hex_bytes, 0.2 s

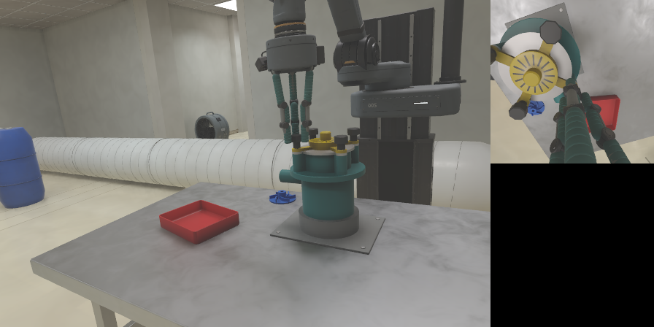R 99 115 691, 0 100 1, -12 1 -99, 25. Camera 1104, -2 23 97, 100 9 0

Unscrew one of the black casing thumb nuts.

7FE80180C800800864B98
